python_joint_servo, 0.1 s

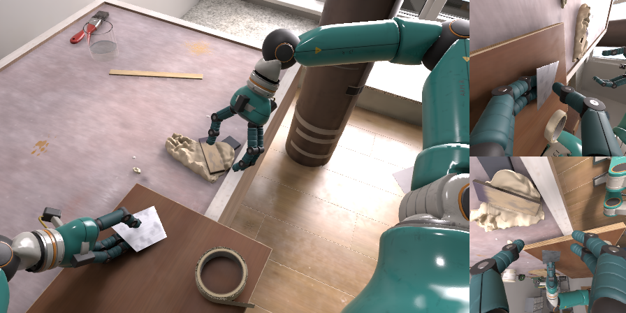R joints -46 101 77 115 -56 59 42, 436 -332 839, 21 49 -85, -92 39 0, 75, tips 0 -47 146, 12 46 147, -12 45 147. L joints 107 39 -65 75 -58 65 -64, 531 -106 797, -29 -71 -64, -26 -59 76, 15, tips 0 16 145, 12 -15 146, -12 -17 146. Torso joints 297. Camera 270 91 1378, 21 -60 -77, -91 -40 7
right.servo_j([-0.808, 1.756, 1.343, 2.005, -0.971, 1.033, 0.737])
right.gripper.move(0.075)
right.move_thumb(0.000, -0.047, 0.146)
right.move_index(0.012, 0.046, 0.147)
right.move_middle(-0.012, 0.045, 0.147)
left.servo_j([1.865, 0.687, -1.128, 1.316, -1.014, 1.135, -1.113])
left.gripper.move(0.015)
left.move_thumb(0.000, 0.016, 0.145)
left.move_index(0.012, -0.015, 0.146)
left.move_middle(-0.012, -0.017, 0.146)
torso.move(0.297)

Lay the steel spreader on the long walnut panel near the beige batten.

right.gripper.move(0.074)
right.move_thumb(0.000, -0.046, 0.146)
right.move_index(0.012, 0.045, 0.147)
left.servo_j([1.858, 0.701, -1.121, 1.316, -1.008, 1.146, -1.125])
left.gripper.move(0.016)
left.move_middle(-0.012, -0.019, 0.146)
